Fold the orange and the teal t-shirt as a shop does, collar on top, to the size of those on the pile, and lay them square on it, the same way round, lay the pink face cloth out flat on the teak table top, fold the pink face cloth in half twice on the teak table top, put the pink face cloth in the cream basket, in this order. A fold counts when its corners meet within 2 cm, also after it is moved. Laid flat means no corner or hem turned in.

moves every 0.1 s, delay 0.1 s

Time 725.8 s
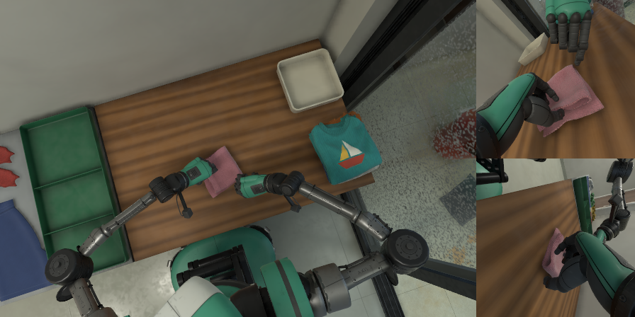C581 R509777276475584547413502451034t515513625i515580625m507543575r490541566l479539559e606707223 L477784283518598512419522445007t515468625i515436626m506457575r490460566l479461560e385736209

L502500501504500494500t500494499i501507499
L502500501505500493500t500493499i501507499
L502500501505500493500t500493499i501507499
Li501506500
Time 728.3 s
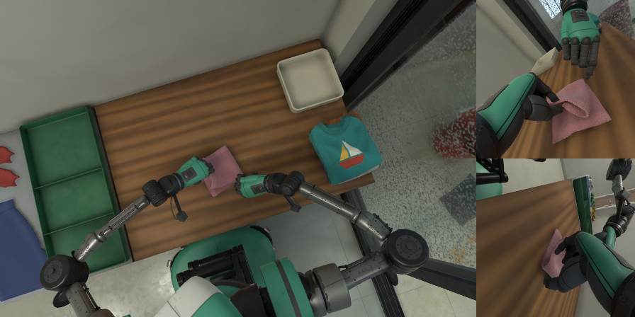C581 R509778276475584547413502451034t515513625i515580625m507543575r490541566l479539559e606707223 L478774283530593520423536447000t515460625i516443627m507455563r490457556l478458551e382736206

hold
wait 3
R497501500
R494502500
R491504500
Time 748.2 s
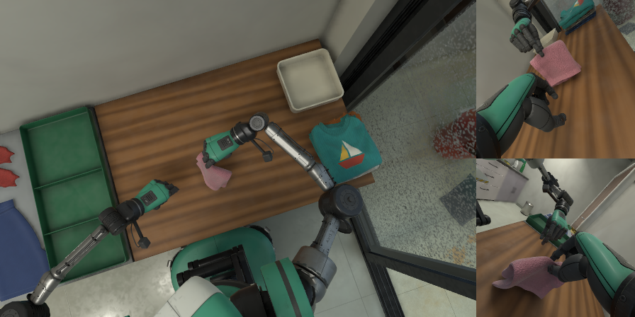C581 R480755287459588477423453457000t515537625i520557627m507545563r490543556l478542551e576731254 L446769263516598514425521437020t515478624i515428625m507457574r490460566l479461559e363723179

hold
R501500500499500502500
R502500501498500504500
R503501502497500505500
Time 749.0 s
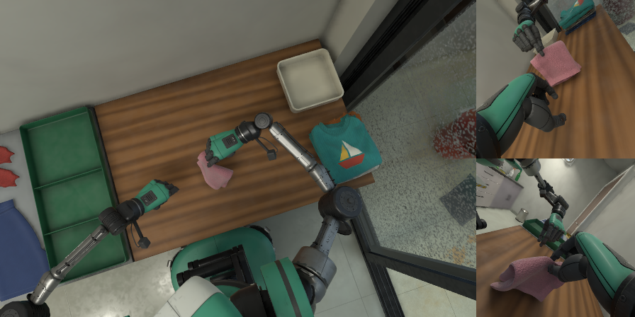C581 R482756289451583473428444459000t515538625i520557627m507545563r490543556l478542551e576733253 L446769263516598514425521437020t515478624i515428625m507457574r490460566l479461559e363723179

R509506505496500506500
R510507506497500505500
R512508507498499504500
R514510508
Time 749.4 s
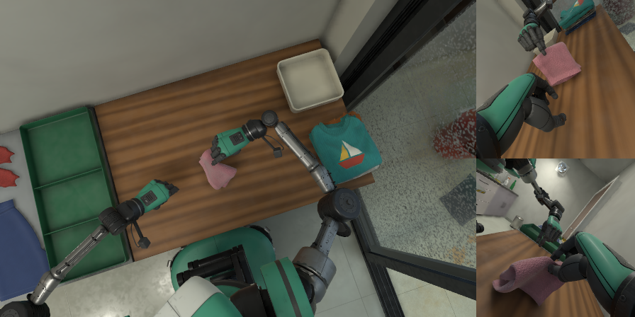C581 R485759291444577469433436462000t515538625i520557627m507545563r490543556l478542551e576736251 L446769263516598514425521437020t515478624i515428625m507457574r490460566l479461559e363723179

R514511508499500501500
R514513508500500500500
R514513508501500498500
R514513508501500497500
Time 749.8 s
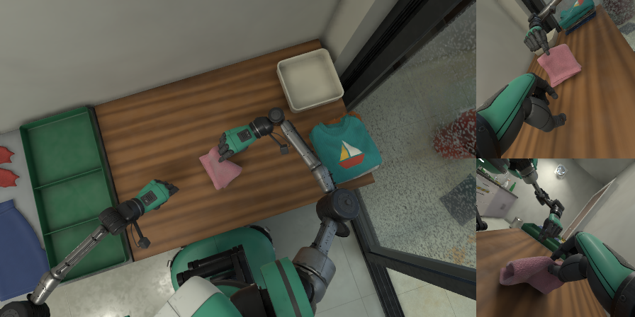C581 R491763294443576469434435462000t515538625i520557627m507545563r490543556l478542551e575737251 L446769263516598514425521437020t515478624i515428625m507457574r490460566l479461559e363723179

R513513508501500497500e500496502
R511512506502499496500e500496502
R510510506503500495500e500497502
R508509505503500496500e500498500
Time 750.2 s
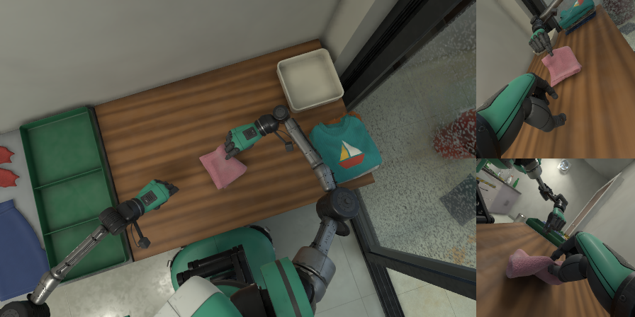C581 R496769297448580470431440461000t515538625i520557627m507545563r490543556l478542551e575737252 L446769263516598514425521437020t515478624i515428625m507457574r490460566l479461559e363723179

R507508504502500496500
R506508503502500497500
R504506502502500497500
R503504501
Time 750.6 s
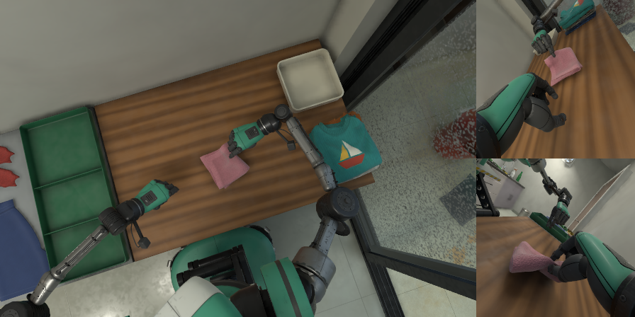C581 R499772299451583473428444459000t515538625i520557627m507545563r490543556l478542551e575736252 L446769263516598514425521437020t515478624i515428625m507457574r490460566l479461559e363723179

hold
hold
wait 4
R501501501501500498500
R502503501502500496500
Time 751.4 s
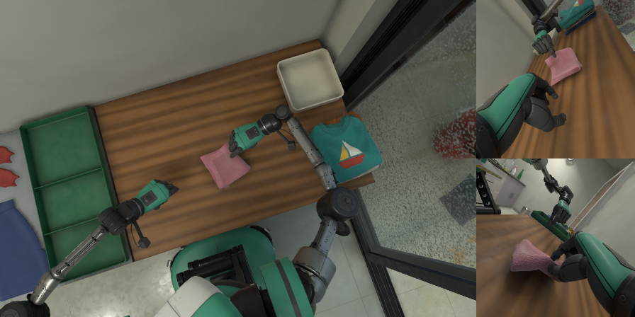C581 R499773299452584473427445459000t515538625i520557627m507545563r490543556l478542551e575736252 L446769263516598514425521437020t515478624i515428625m507457574r490460566l479461559e363723179

R503505502504500493500
R504505502505500492500
R503504502504499493500i499481493
R503504501503499494500
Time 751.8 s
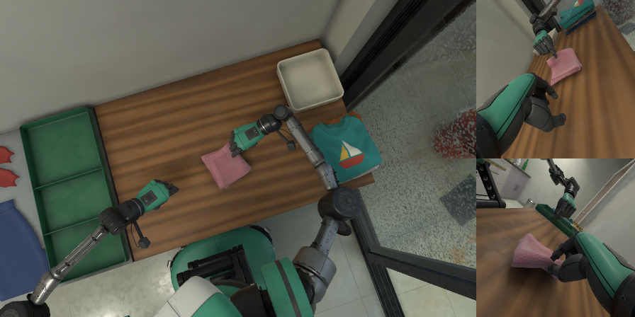C581 R501775300460589478422455457000t515537625i520556627m507545563r490543556l478542551e576735252 L446769263516598514425521437020t515478624i515428625m507457574r490460566l479461559e363723179

R501503501502500496500
hold
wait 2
R502499500t504516495i503485494m500500501l500500501
R503500501t503503498i501499498m500499505r500498503l501498502
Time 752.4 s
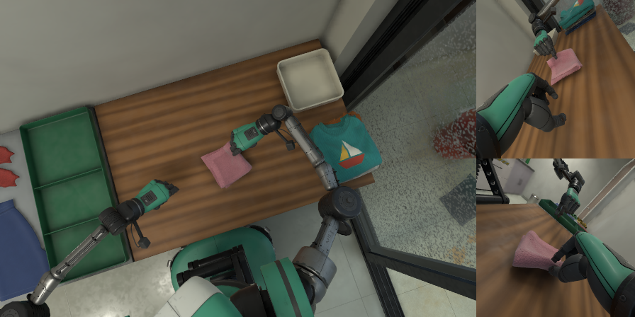C581 R502777301464591480420459455000t513536625i516555626m507545563r490543556l478542551e576734253 L446769263516598514425521437020t515478624i515428625m507457574r490460566l479461559e363723179

R503500501t502488499i499513499m500499510r500499505l501497507
R503500501t502483499i498518499m500500506r500498506l501498507
R503499502t502483499i499518499m500500503l500499506
R503498502t501491500i500509500m499500502r500500502
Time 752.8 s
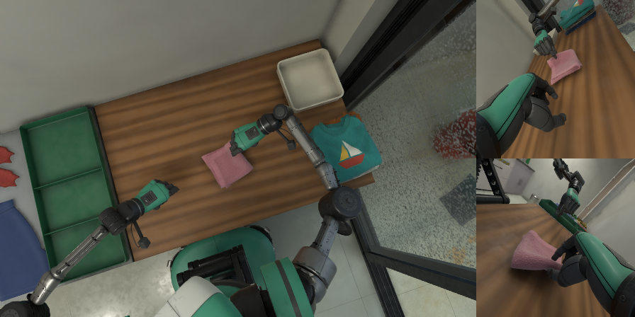C581 R503777301464591480420459455013t515527624i515566625m507544571r490541561l479539557e576734252 L446769263516598514425521437020t515478624i515428625m507457574r490460566l479461559e363723179

R503498502t500498500i500502500m499500504r500500502
R503497502r500500502
R503496502r500500502
R503495501r500500502
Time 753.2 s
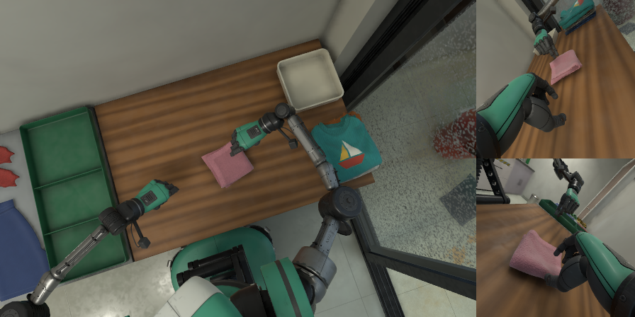C581 R504776302464591480420459455026t515519624i515575625m506544574r490541564l478539559e576734253 L446769263516598514425521437020t515478624i515428625m507457574r490460566l479461559e363723179

R503493501
R503491501
R503489502
R503489502
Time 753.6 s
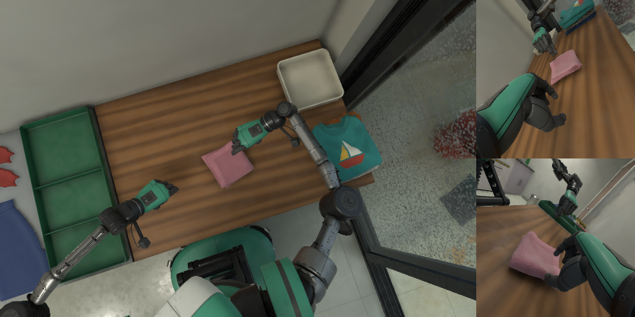C581 R505773303464591480420459455025t515519624i515575625m506544574r490541566l478539560e577733253 L446769263516598514425521437020t515478624i515428625m507457574r490460566l479461559e363723179

R503488502
R502488501
R502489501
R501492500
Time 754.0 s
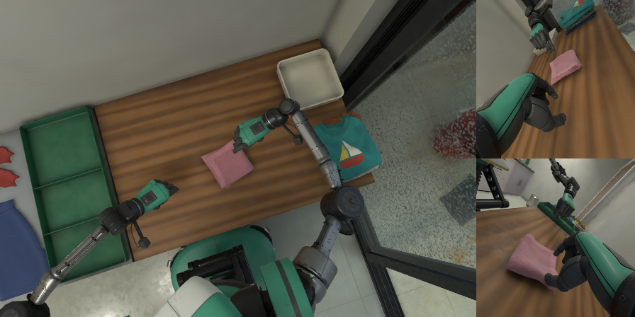C581 R506769303464591480420459455025t515519624i515575625m506544574r490541566l478539560e577731253 L446769263516598514425521437020t515478624i515428625m507457574r490460566l479461559e363723179

R501496500
hold
hold
hold
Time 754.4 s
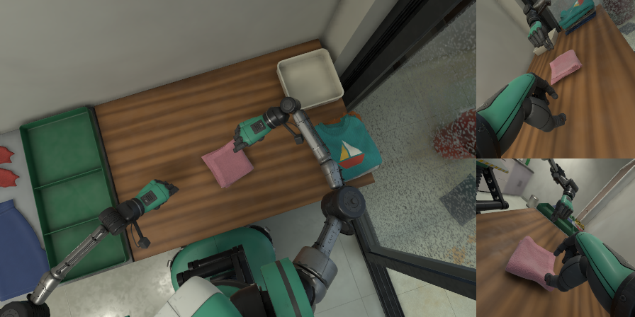C581 R507767303464591480420459455025t515519624i515575625m506544574r490541566l478539560e577731253 L446769263516598514425521437020t515478624i515428625m507457574r490460566l479461559e363723179

R501500499 L506500507499501500500
R503500498501500499500 L513501514499502501500
R505500498 L520502521499502501500
R506500497501500498500 L523503523499503502500
R506501496501500498500 L526504526499503502500
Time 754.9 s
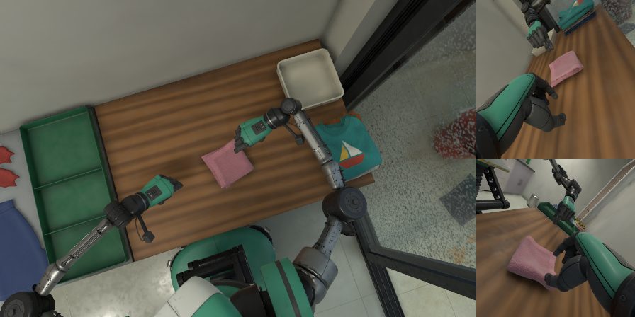C581 R508767303465592481420460455025t515519624i515575625m506544574r490541566l478539560e579730252 L450770268515598512424520438020t515478624i515428625m507457574r490460566l479461559e366725186

R506501495501501498500 L527505527499503502500
R507502495501501498500 L527506527499503502500
R507502495501501497500 L526506527499504502500e525502534
R507503495502500497500 L526507525500504502500e525501531
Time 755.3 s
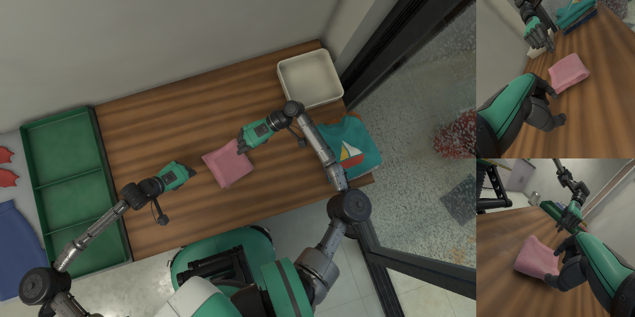C581 R510768301468593482418463455025t515519624i515575625m506544574r490541566l478539560e581730250 L461772278513599509421516441020t515478624i515428625m507457574r490460566l479461559e375728201

R507503494502500497500 L524507524500504502500
R506504494501500497500 L522509520499504502500
R505503495501501497500 L519508518499503502500
R504504495501500498500 L517509515499502502500
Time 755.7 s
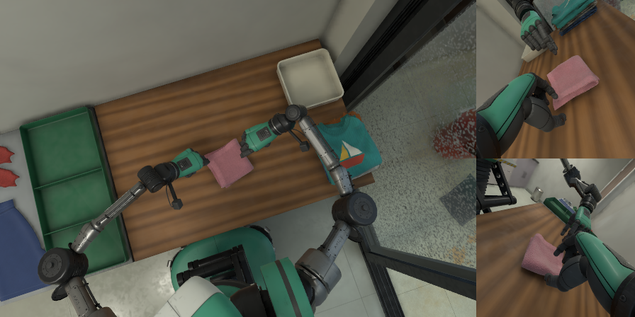C581 R513769299472595485417468455025t515519624i515575625m506544574r490541566l478539560e585728248 L470775288511599507417513446020t515478624i515428625m507457574r490460566l479461559e385729213

R504504495501500499500e506495496 L514509513
R504504495501500499500 L511509510500501501500
R503504496501500498500 L509508508500501501500
R502504496 L507507505500501501500
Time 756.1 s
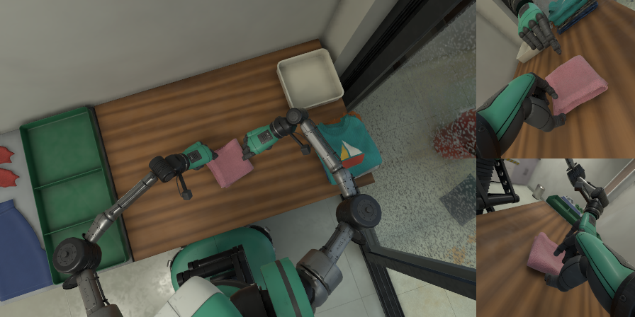C581 R515771297474595486416470455025t515519624i515575625m506544574r490541566l478539560e587727247 L476779293509599505416510447020t515478624i515428625m507457574r490460566l479461559e393730218

R502503497 L506506504
R501502498 L503504502
hold
hold
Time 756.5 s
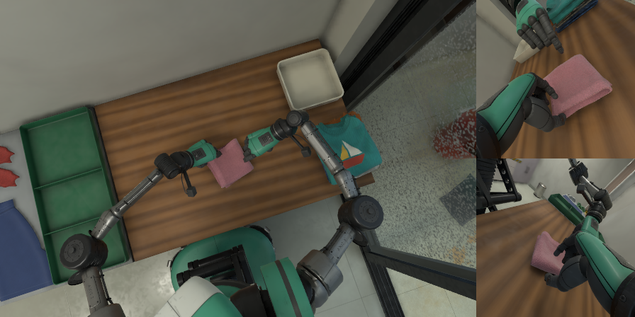C581 R516772296475596487416472455025t515519624i515575625m506544574r490541566l478539560e588727246 L479781295508600505415509448020t515478624i515428625m507457574r490460566l479461559e397731220

hold
L500501500
L500502500500500501500
L500503500
L500503500
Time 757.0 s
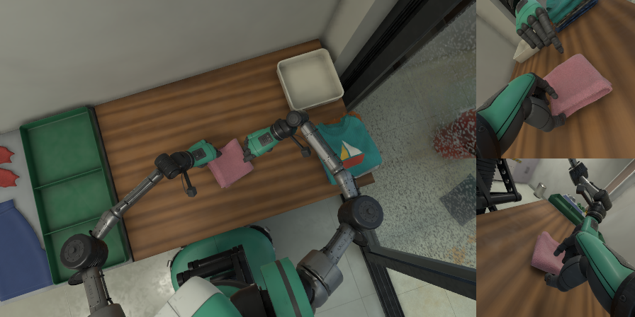C581 R516773296475596486416472454025t515519624i515575625m506544574r490541566l478539560e588727246 L479782295508600505415509448020t515478624i515428625m507457574r490460566l479461559e397732220

hold
hold
hold
L501499501t500498500i500502500
L502500502500500499500t500496500i500504500
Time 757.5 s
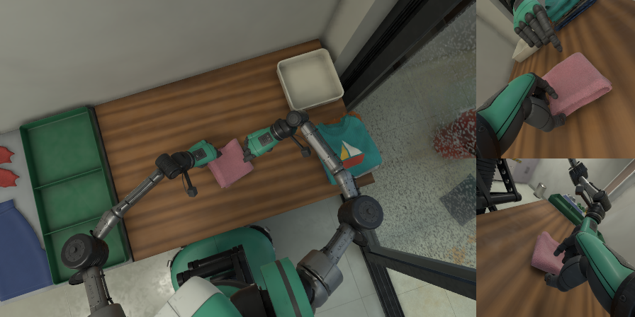C581 R516772296475596486416472454025t515519624i515575625m506544574r490541566l478539560e588727246 L479783295507600505415509448020t515478624i515428625m507457574r490460566l479461559e397732220

L503500502t500496500i500505500
L503500501501500498500t500496500i500505500
L503499501501500498500t500496500i500505500
L502500501501500498500t500496500i500505500
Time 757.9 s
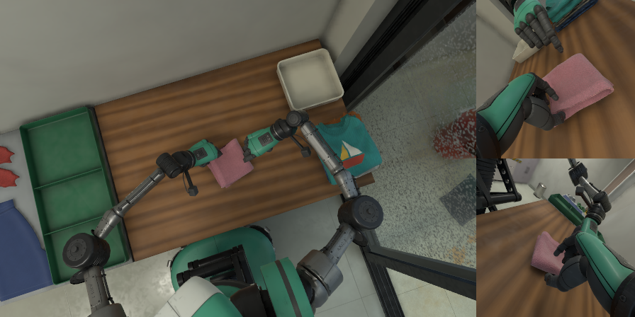C581 R516773296475596486416472454025t515519624i515575625m506544574r490541566l478539560e588727246 L480783296509599505415510448014t515474624i515433625m507457574r490460566l479461559e398732220

L502500501502500497500t500496500i500505500
L502500501502500497500t499496500i500505500
L502499501502500496500t500496500i501505500
L502499502503500496500t500496500i501505500
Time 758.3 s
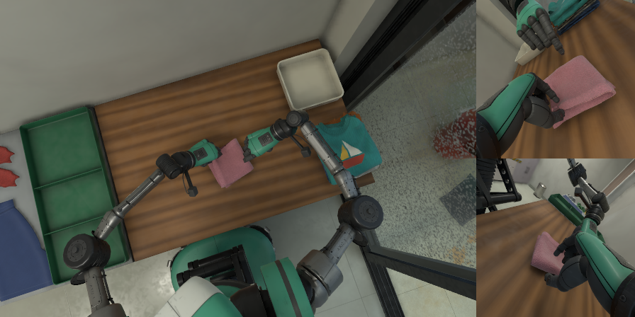C581 R516773296475596486416472454025t515519624i515575625m506544574r490541566l478539560e588727246 L481783296512599507415514449006t515469624i515439626m507457574r490460566l479461559e398734220

L501500501503500496500t500496500i501505500
L501500500502500497500t500496500i500505500
Lt500495500i501506500
Lt500494500i501506499
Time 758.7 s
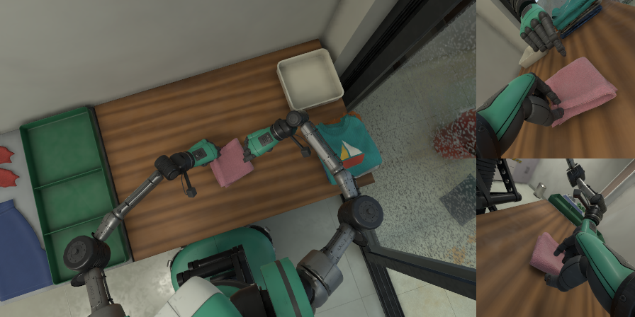C581 R516772296475596486416472454025t515519624i515575625m506544574r490541566l478539560e588727246 L481783297517598511416520449000t515466625i516444626m507457574r490460566l479461559e397736218

Lt500494499i501507498
Lt500492499i501507498
Lt500494498i500505498
Lt501488496i502511496m500500498r500500499l500500499
Lt502483494i503517494m500500497r500500497l501500497
